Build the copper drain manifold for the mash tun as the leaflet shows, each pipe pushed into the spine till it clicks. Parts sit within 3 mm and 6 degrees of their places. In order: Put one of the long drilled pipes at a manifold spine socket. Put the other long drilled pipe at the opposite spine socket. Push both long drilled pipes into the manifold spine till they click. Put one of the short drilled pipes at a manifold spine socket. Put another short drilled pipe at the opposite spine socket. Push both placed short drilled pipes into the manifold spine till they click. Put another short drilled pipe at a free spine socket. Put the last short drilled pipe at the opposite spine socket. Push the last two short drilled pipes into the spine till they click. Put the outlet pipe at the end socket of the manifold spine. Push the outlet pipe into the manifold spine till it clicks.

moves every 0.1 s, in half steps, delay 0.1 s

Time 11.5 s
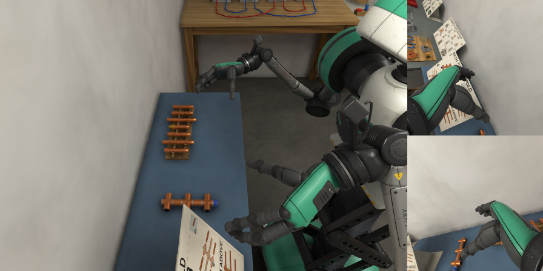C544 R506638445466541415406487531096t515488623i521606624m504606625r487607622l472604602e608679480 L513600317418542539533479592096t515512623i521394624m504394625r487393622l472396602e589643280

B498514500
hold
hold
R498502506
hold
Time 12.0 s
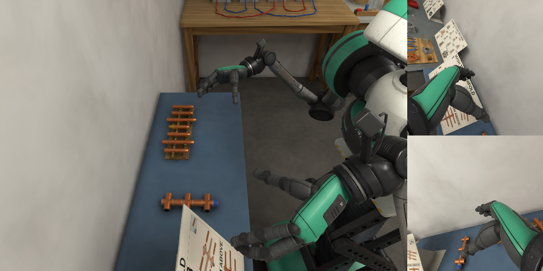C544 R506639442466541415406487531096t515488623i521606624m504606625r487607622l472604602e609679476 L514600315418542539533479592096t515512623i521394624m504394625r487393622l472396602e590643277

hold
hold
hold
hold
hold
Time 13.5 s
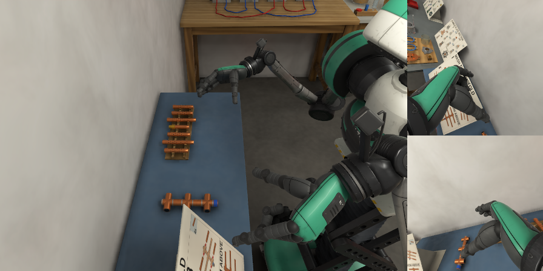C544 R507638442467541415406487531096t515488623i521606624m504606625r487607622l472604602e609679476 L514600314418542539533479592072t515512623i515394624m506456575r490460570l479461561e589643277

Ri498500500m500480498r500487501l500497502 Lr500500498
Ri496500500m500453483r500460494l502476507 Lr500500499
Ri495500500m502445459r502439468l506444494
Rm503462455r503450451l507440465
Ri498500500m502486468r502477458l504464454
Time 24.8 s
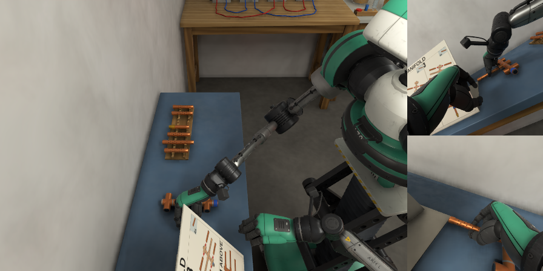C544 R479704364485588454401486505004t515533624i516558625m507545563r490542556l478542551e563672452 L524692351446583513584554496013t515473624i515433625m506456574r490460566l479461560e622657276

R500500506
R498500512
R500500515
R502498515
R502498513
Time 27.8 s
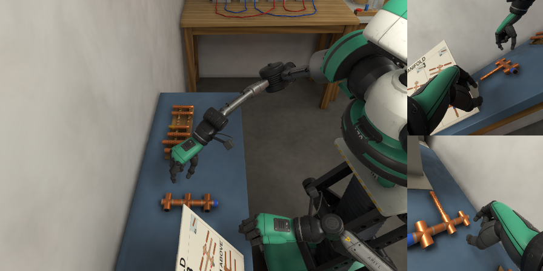C544 R475689405478596483426472438023t515520624i515573625m506543573r490541563l478540558e562646492 L524692351446583513584554496013t515473624i515433625m506456574r490460566l479461560e622657276

R488500624531454522500r500500502
R489502622532452520500
R487504619532452520500r500499501
R489510612532452520500
R493518600532454520500
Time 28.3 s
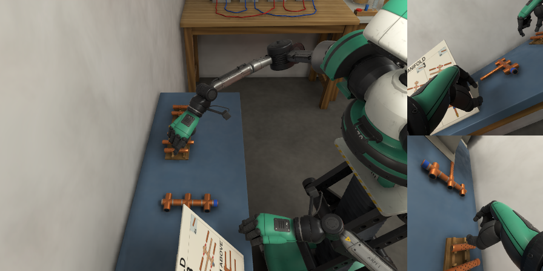C544 R472689437463593498465484408023t515520624i515573625m506543574r490541566l479540559e568636503 L524692351446583513584554496013t515473624i515433625m506456574r490460566l479461560e622657276

R494524582526460518500l500499500
R497526560521468515500
R497522537514478508500
R499516518509488505500
R498508508
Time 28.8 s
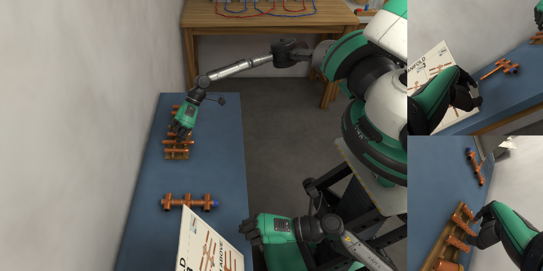C544 R470695454451587502495499400023t515520624i515573625m506543574r490540566l479539559e570637503 L524692351446583513584554496013t515473624i515433625m506456574r490460566l479461560e622657276

hold
R500498500
hold
hold
R501500498
R499500496
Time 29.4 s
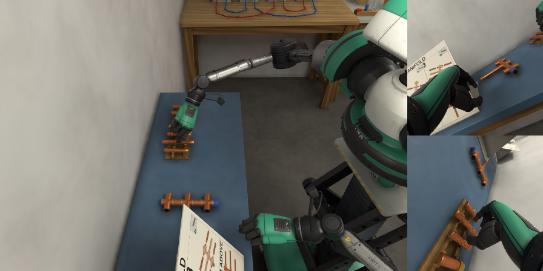C544 R470695454450587502496500400023t515520624i515573625m506543574r490540566l479539559e570637503 L524692351446583513584554496013t515473624i515433625m506456574r490460566l479461560e622657276

R500500494500498500500
R498500493
R498504493500496500500
R500508494
R500512494
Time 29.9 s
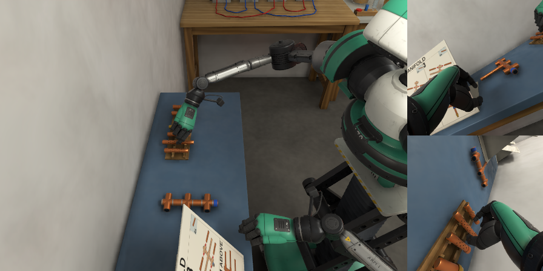C544 R469696453450587501498500400023t515520624i515573625m506543574r490540566l479539559e569638502 L524692351446583513584554496013t515473624i515433625m506456574r490460566l479461560e622657276

R499516496502498501500
R501518498
R500518500500500500500
R500514500
R500508500
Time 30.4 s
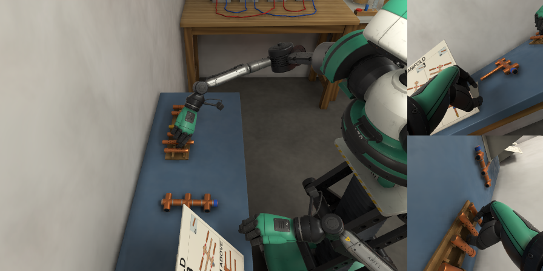C544 R469701452450587501499500400023t515520624i515573625m506543574r490540566l479539559e568640501 L524692351446583513584554496013t515473624i515433625m506456574r490460566l479461560e622657276

hold
hold
hold
hold
Rt500503500i500497500
Rt500505500i500495500
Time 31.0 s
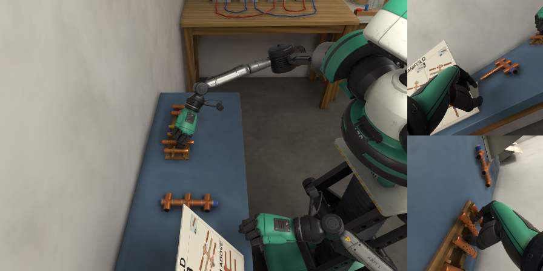C544 R469701452450587501499500400023t515520624i515573625m506543574r490540566l479539559e568640501 L524692351446583513584554496013t515473624i515433625m506456574r490460566l479461560e622657276

Rt500505500i500495500
Rt500504500i500495500
R499500502t500504500i500495500
Rt500504500i500495500
Rt500504500i500494500
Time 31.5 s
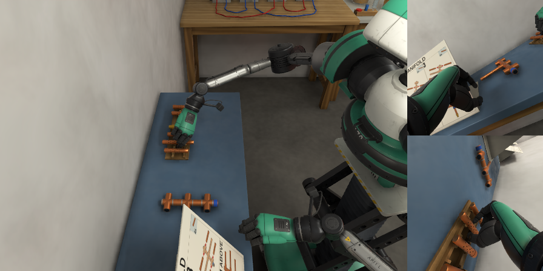C544 R469701452450587501499501400012t515527624i515566626m506543574r490540566l479539559e568640501 L524692351446583513584554496013t515473624i515433625m506456574r490460566l479461560e622657276

Rt500504500i500494500
Rt500504500i501494500
Rt500504500i501494500
Rt500502500i500499500
Rt500505499i501494498
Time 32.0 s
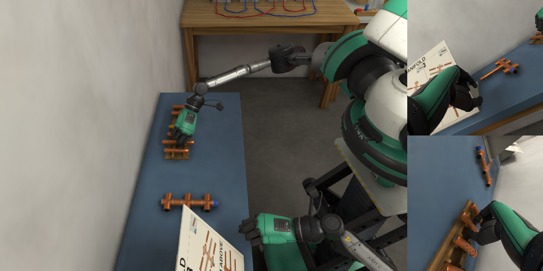C544 R469701452450587501499500400005t515531625i516559626m506543574r490540566l479539559e568640501 L524692351446583513584554496013t515473624i515433625m506456574r490460566l479461560e622657276

Rt501510497i502488496m500500497r500500497l501501498
R500498500t501514495i502484494
R500492500i502485494m500500497r500500497l501500497
R502484499t501515495i502484494m500500497r500500497l500500498
R502476492498506499500m500500497l500500498
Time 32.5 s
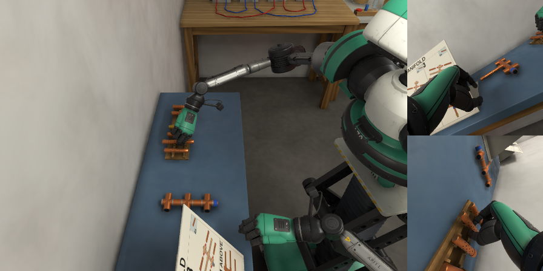C544 R469700452450587501499500400003t515532624i516557625m506544570r490540562l479539556e568640501 L524692351446583513584554496013t515473624i515433625m506456574r490460566l479461560e622657276

R502470486500516500500i502486495m500500497r500500497l500500498
R506468475500530500500
R510466461500542500500m500500497r500501497l501501498
R515474450500548500500
R514478446499550502500m500500497r500501498l500501498e500520492
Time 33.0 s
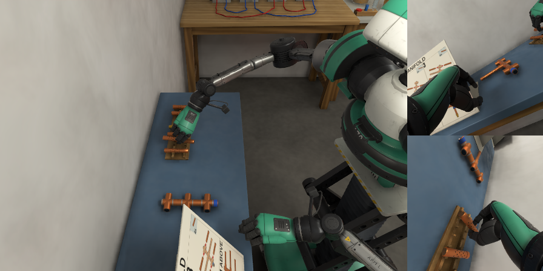C544 R472692445453587516470501405004t515532624i516558626m506544566r490541558l479540553e570635504 L524692351446583513584554496013t515473624i515433625m506456574r490460566l479461560e622657276

R514486439499556502500e493548475
R513490435499562502500m500501498r500501498l500501498
R513492429501566502500
R516496427501568502500
R516504427501570502500m500500499r499502499
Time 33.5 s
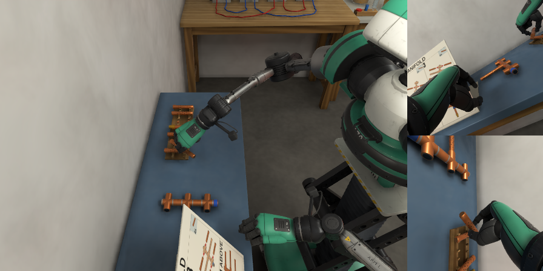C544 R476690429468587538424500436004t515532624i516558626m506545564r490542556l479541551e563650491 L524692351446583513584554496013t515473624i515433625m506456574r490460566l479461560e622657276

R514512431502568501500
R513522437502566501500
R510530445504564501500
R510538453504556501500
R508536465502544501500
